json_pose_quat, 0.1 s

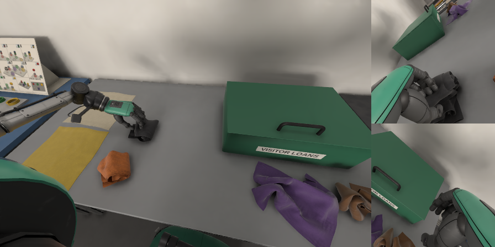R 426 -374 283, 0 0 -100, 98 21 0, 47, tips 15 16 124, 21 78 125, 4 78 125, -13 78 122, -27 80 109. L 434 368 44, 8 -21 -97, -34 91 -23, 27, tips 15 -26 124, 21 -68 125, 4 -68 125, -13 -68 121, -28 -71 109. Base. Head 19 40. Camera 140 28 480, 63 25 -74, 32 -95 -5
{"right": {"position": [0.426, -0.374, 0.283], "rotation": [0.000, -0.627, -0.779, 0.001], "gripper": 0.047, "thumb": [0.015, 0.016, 0.124], "index": [0.021, 0.078, 0.125], "middle": [0.004, 0.078, 0.125], "ring": [-0.013, 0.078, 0.122], "little": [-0.027, 0.080, 0.109]}, "left": {"position": [0.434, 0.368, 0.044], "rotation": [0.021, -0.178, 0.977, -0.113], "gripper": 0.027, "thumb": [0.015, -0.026, 0.124], "index": [0.021, -0.068, 0.125], "middle": [0.004, -0.068, 0.125], "ring": [-0.013, -0.068, 0.121], "little": [-0.028, -0.071, 0.109]}, "base": [0.000, 0.000, 0.000], "head": [0.331, 0.700]}

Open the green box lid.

{"right": {"position": [0.427, -0.374, 0.283]}, "left": {"position": [0.433, 0.371, 0.044], "rotation": [0.008, -0.175, 0.984, -0.032], "gripper": 0.033, "thumb": [0.015, -0.024, 0.124], "index": [0.021, -0.070, 0.125], "middle": [0.004, -0.070, 0.125], "ring": [-0.013, -0.072, 0.121], "little": [-0.028, -0.073, 0.109]}}
